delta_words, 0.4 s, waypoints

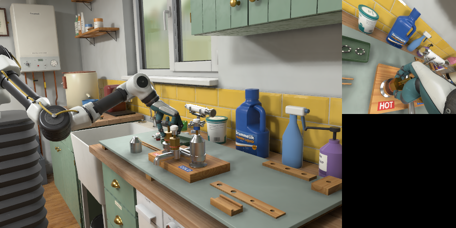R -20 271 1092, 0 100 0, 99 0 13, 27, tips 11 26 124, 25 66 125, 6 68 125, -10 42 56, -22 41 51. Base. Camera 416, -1 18 98, 100 4 0

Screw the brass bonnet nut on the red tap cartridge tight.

R right 0 ccw 2 close 15t508521494i498491497m499490496r500501500l501499501 B500500500
